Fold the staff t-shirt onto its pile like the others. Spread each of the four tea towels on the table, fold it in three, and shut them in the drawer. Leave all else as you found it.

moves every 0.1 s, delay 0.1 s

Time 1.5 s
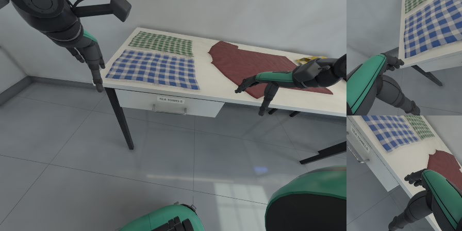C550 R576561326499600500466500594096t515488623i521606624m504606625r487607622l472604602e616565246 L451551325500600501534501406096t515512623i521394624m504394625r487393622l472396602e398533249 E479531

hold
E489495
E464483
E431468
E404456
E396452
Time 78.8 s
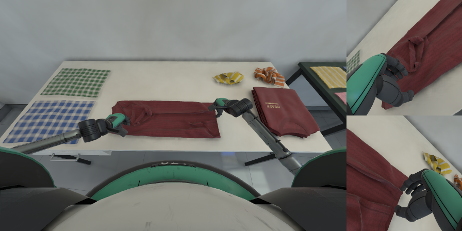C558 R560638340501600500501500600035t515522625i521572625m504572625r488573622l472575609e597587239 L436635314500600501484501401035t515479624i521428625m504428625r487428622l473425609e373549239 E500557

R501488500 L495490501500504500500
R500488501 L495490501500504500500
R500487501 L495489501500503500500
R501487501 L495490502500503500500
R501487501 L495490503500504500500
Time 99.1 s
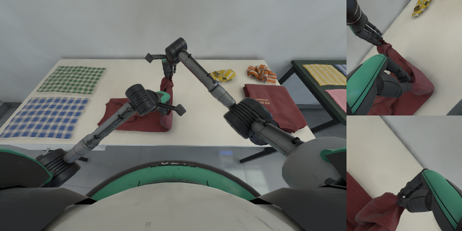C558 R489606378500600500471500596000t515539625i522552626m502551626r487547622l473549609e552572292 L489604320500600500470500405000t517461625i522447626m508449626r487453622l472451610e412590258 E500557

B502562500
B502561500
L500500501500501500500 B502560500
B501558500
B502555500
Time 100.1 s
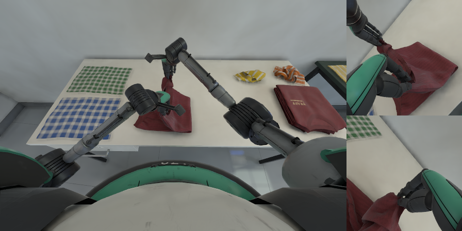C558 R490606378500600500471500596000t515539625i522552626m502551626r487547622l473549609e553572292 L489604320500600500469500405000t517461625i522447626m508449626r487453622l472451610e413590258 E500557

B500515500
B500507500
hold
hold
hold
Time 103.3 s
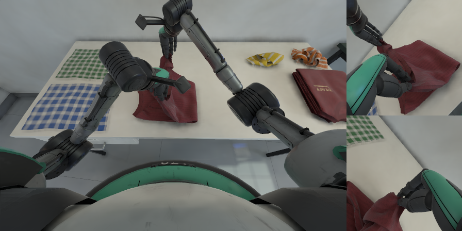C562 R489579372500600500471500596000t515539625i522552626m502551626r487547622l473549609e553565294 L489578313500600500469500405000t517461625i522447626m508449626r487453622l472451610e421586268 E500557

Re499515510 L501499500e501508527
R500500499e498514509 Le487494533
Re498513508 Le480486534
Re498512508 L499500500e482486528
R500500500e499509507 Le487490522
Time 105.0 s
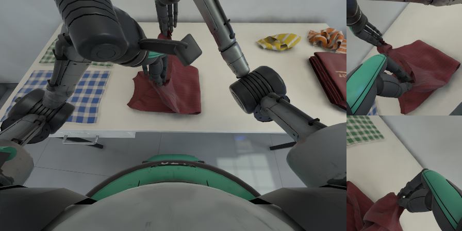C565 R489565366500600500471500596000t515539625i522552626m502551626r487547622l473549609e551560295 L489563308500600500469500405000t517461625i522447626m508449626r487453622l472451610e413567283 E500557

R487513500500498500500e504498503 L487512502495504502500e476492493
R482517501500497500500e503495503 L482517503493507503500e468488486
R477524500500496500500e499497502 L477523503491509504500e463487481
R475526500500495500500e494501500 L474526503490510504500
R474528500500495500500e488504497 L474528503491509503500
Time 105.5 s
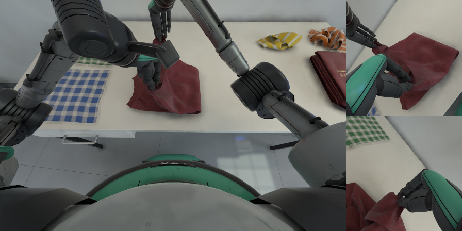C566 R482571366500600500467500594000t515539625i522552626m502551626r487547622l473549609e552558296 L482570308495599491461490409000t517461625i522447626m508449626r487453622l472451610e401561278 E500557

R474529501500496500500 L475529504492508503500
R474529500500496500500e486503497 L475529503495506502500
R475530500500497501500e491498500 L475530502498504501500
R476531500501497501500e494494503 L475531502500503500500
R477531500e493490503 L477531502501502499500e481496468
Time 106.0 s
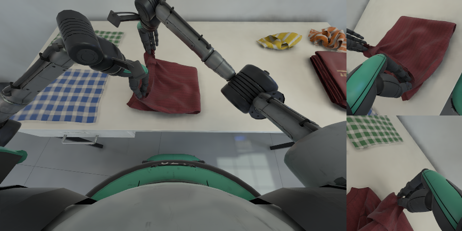C566 R468587366500600499460501592000t515539625i522552626m501551626r487547622l473549609e545558295 L467586310489597481450478416000t517461625i522447626m508449626r487453622l472451610e386559261 E500557

R480533500500498500500e491491503 L479532502502500499500
R482532500e490492502 L481532501504499498500
R485531500e490495501 L484531501505498497500
R488527499e490496500 L487527501506497497500
R493520499e493497499 L491520501505497498500
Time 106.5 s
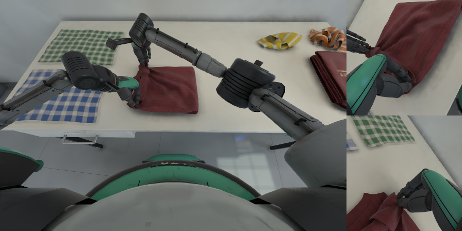C566 R458603366500600500458501591000t515539625i522552626m501551626r487547622l473549609e539554296 L458602311492599486450484415000t517461625i522447626m508449626r487453622l472451610e379555247 E500557

R495512499e496498499 L495512500
Re498499500 L498506500501500499500
hold
R500500500 L500500500
hold
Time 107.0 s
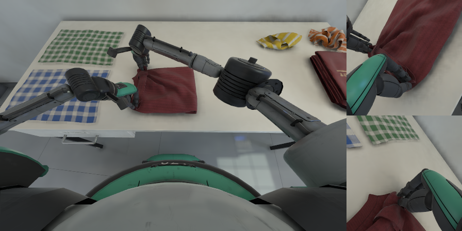C566 R456608366500600500458500591000t514539625i522552626m501551626r487547622l473549609e538553296 L456607311494599489451488414000t517461625i522447626m508449626r487453622l472451610e378554245 E500557

Rt505539480i497477489 L500499499t503463481
R499496500t504528487i498487494m503495496r499506501l498506501 L497495500t501474487i498513494m496505496r500494501l499494501
R497490500t501502497i499506500m501511500r499515501l497517502e500492503 L495489501500499500500t499499497i500494499m496490499r499484501l498484501
R497483500t500480500i500520500m501520500r500527500l499523501e502486506 L495483501t498520500i499483499m497477500r499476500l500472500
R499480500t500474500i500522499m501523500r500520499l501522499e504483507 L497481501t499525500i499480499r500476500l501480499
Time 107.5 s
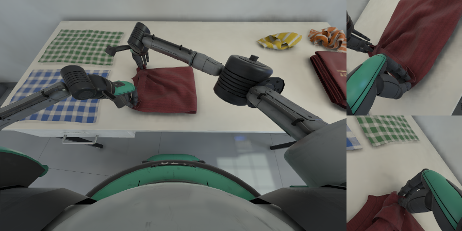C566 R456604366500600500458500591008t515537624i521560627m503561626r486562623l470565611e538551297 L454603311494599489452488413008t516463623i522441625m505439625r486439623l470435611e376551245 E500557

R501482500t500476500i500519498m502516499r501511499e505485506 L498482501i499481500m499485500r501486499
R501485500t500491499i500508499m501508499r501507499l501507498e504487505 L500485501501499500500t500509500i500490500m500493500r501492499l501494499
R502488500500499500500l501503499e504489504 L500488501501497500500t500501500
R502488500500498500500t500501500e505490504 L500489502501496500500
R503489500500498500500e506490504 L500490503501496499500
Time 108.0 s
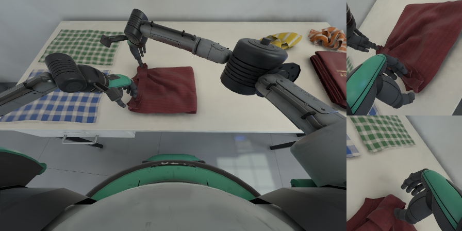C566 R456597366500600500456500590046t515516624i521577625m504577625r488577622l472579609e541544300 L454596312495599491455489411045t515483624i521423625m504423626r487422622l472421609e376549246 E500557

R505490500e507491504 L500491503501496499500
R507489501500498500500 L500490504501496500500
R508489500 L500490504501496500500
R509490500 L500490504501496500500
R509490500499499500500 L501490504501496500500
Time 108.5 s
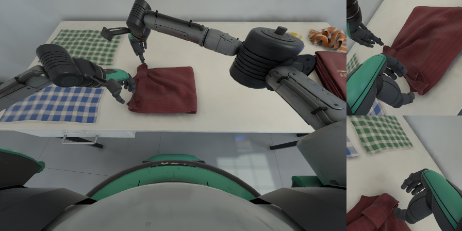C566 R459592366500600500454500589046t515516624i521577625m504577625r488577622l473579609e544541301 L454591314496600492461491409045t515483624i521423625m504423626r487422622l472421609e376549247 E500557

R511491502499498500500 L501491505501496500500
R513491502500498500500 L500492505501496499500
R514491501500498500500 L500492506502496499500
R515491501 L500492506502496500500
R516492501500498500500 L501492507501496500500
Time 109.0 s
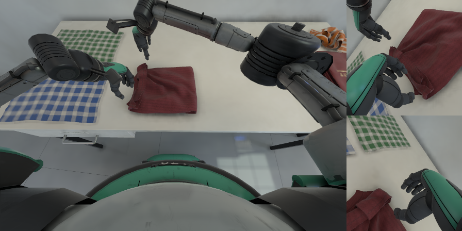C566 R466587367500600500451500587046t515516624i521577625m504577625r488577622l473579609e552540302 L454586317497600494468494406045t515483624i521423625m504423626r487422622l472421609e377551249 E500557

R517493502 L500493507501495500500
R518493502500498500500 L501494508501495500500
R519493502 L501494508501496500500
R521494502500499500500 L501494508501496500500
R521494501499498500500 L500494508502496500500
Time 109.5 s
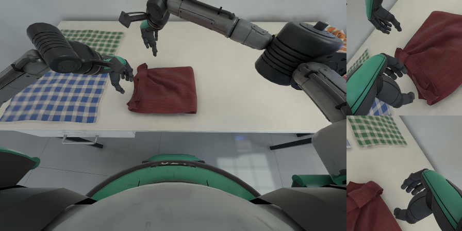C566 R475584368500600501449499586046t515516624i521577625m504577625r488577622l473579609e561539302 L454583321498600496475495403045t515483624i521423625m504423626r487422622l472421609e380554253 E500557

R522495501499498500500 L500496509502496500500
R523495502500498500500 L501496509501496499500
R525496503 L501496510501496499500
R526496503500499500500 L501496510501496500500
R526497503499498500500 L501497510501496500500
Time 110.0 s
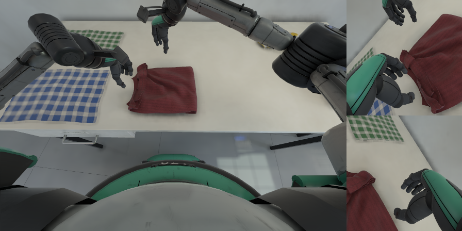C566 R488582370500600500447500585046t515516624i521577625m504577625r488577622l473579609e571540300 L455581326499600498482498402045t515483624i521423625m504423626r487422622l472421609e382556257 E500557

R527497502 L502497511502496500500
R528498502500498500500 L502499511502496500500
R528499502 L502499511501496500500
R519500502 L501499507
hold
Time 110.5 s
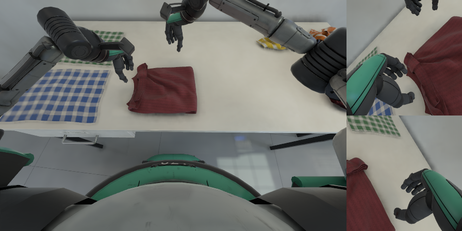C566 R501581371500600500445500583046t515516624i521577625m504577625r488577622l473579609e580540297 L455580331500600499489499401045t515483624i521423625m504423626r487422622l472421609e386559261 E500557

L499500500
L499500500
hold
hold
B500499501
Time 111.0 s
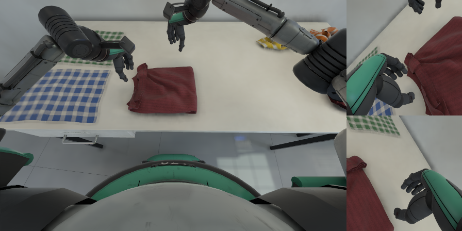C566 R501581371500600500445500583046t515516624i521577625m504577625r488577622l473579609e580540297 L455581331499600500489499401045t515483624i521423625m504423626r487422622l472421609e386559261 E500557

B498494506
B495487514
B492478522
R503498498 B490471530
B488464536
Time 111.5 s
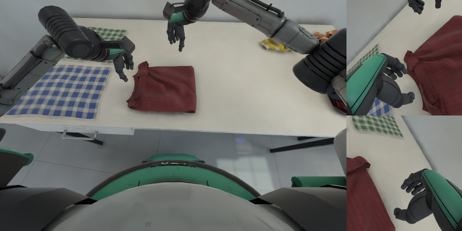C566 R501581371500600500445500583046t515516624i521577625m504577625r488577622l473579609e581540297 L455581331500600499489499401045t515483624i521423625m504423626r487422622l472421609e386559261 E500557

B486458543
B484453548
B483449552
B482446555
B482443557
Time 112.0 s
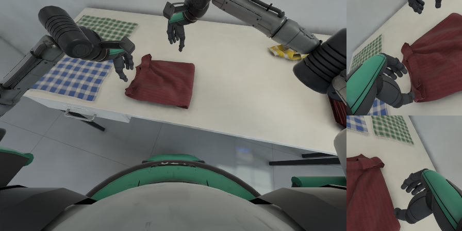C566 R501581371500600500445500583046t515516624i521577625m504577625r488577622l473579609e581540297 L455581331500600500489500401045t515483624i521423625m504423626r487422622l472421609e386559261 E500557

B482442559
B482443558
B482444557
B483447554
B484450551
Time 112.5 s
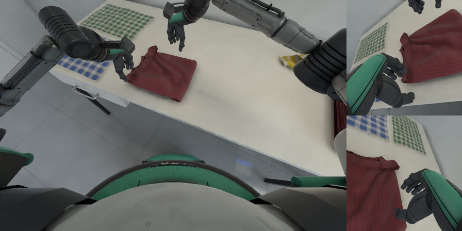C566 R501581371500600500445500583046t515516624i521577625m504577625r488577622l473579609e580540297 L455580331499600500489500401045t515483624i521423625m504423626r487422622l472421609e386559261 E500557

B485455546
B486460541
B489467534
B491474527
B493481520
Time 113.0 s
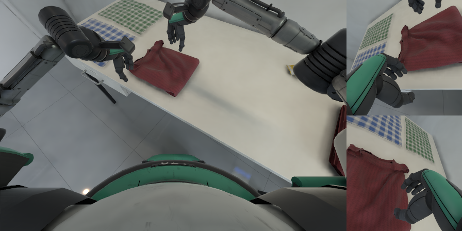C565 R501581371500600500445500583046t515516624i521577625m504577625r488577622l473579609e580540297 L455580331499600500489500401045t515483624i521423625m504423626r487422622l472421609e385559261 E500557

B496489512
hold
hold
hold
hold
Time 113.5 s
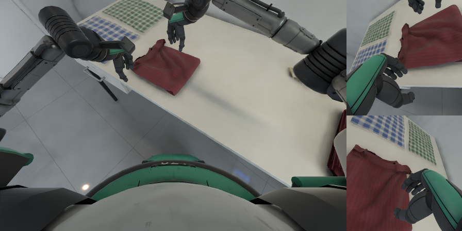C566 R501581371500600500445500583046t515516624i521577625m504577625r488577622l473579609e581540297 L455581331500600499489499401045t515483624i521423625m504423626r487422622l472421609e386559260 E500557

hold
R504499500t500502500i500498500m500498500r500498500l500498500 L505499499500498500500t500497500i500502500m500502500r500502500l500501500
R507500501501498500500i500499500m500499500r500496500l500496500 L510500500501496500500t500498500i500501500m500501500r500505500l500505500
R512501502501497501500t501510499i500495500m500497500 L520500500502493500500t500489498i500505499m500503499
R518501503501496502500t500502500i500498500r500498500 L529501499502490501500t500498500i500502500m500503500r500502500l500501500
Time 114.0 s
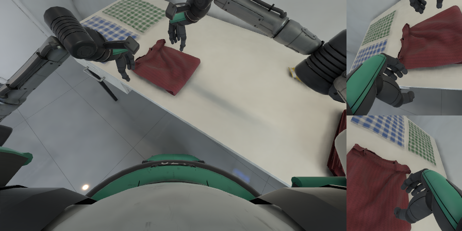C566 R503581371499600501443499582041t515519624i521575625m504576625r488574622l473576609e583541296 L459581331500600501494501400039t515479624i521425625m504425625r487426622l472425609e389561264 E500557

R523501505502495502500t500505500i500497500r500499500 L535502499502487501500t500494500i500503500m500502500r500501500l500501500
R525502505502494502500t501516496i500491498m500494498 L538503500503486501500t501485497i500508499m500505499
R524504505502493502500t500502500i500498500m500499500 L538504501504485500500t500498500i500501500m500501500
R522505505502493502500t500495501i500501501 L536505501504484500500t500506501
R520505505502493502500t499490502i500504501m500501501 L534505501503484501500t499511502
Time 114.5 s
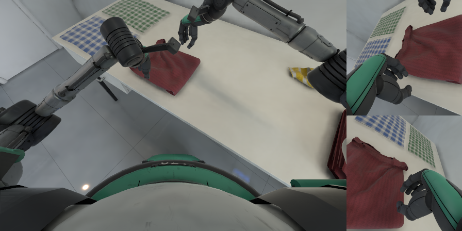C566 R515583374495600504435494575030t515526624i521570625m504572625r488573622l473575609e590543292 L477582332498600506519506402029t515472624i521429625m504428625r487427622l472425609e409570277 E500557

R519506505502493502500i500502500 L533506502503485501500e538501522
R517508505502493502500 L532508503503485500500e524474532
R516511505502494501500 L528511504503485500500e515453539
R514516505502493501500 L523516506502485501500e518455533
R513524504501493501500 L521522506501485501500e526473522
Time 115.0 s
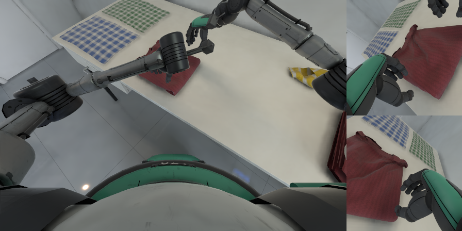C566 R523586377493599507427490568036t515521624i521572625m504572625r488573622l473575609e593545289 L491587333495599510542511410035t515478624i521428625m504428625r487427622l472425609e421561290 E500557

R510527504501494501500 L519525505501486500500e528489512
R508527503500495501500 L516525504501488500500e525499506
R505520503500496500500 L510519503501492500500e518503502
R503513501500497500500 L506512502500495500500e511504500
R500505500 L502506500e505502500
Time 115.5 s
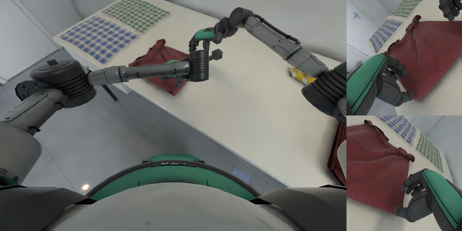C566 R527599378491599507421488560036t515521624i521572625m504572625r488573622l473575609e591550288 L499599336492599510560512421035t515478624i521428625m504428625r487427622l472425609e434556296 E500557

R500501500
hold
L500499500
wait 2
R500501499 L500501500
R500503499 L500503500
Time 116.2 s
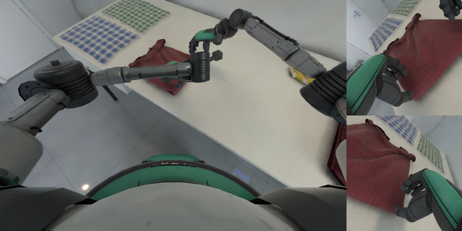C566 R527600379490599507421488560036t515521624i521572625m504572625r488573622l473575609e591551288 L500599336492599509560512421035t515478624i521428625m504428625r487427622l472425609e435556296 E500557

R500507500 L501507499
R500511500 L501510499
R500513500 L501512499
R500513500 L500513499
R500513500 L501513498
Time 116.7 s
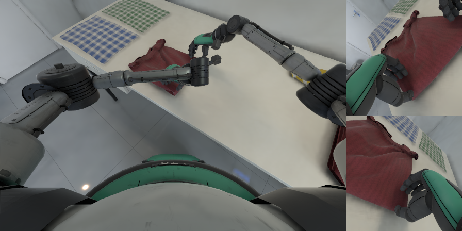C566 R527605379490599507421488560036t515521624i521572625m504572625r488573622l473575609e590553288 L500604336492599509560512421035t515478624i521428625m504428625r487427622l472425609e435558295 E500557

R500514500 L501513498
R500514500 L501512499
R500512500 L500512499
R500508500 L500509499
R500505500 L501505499
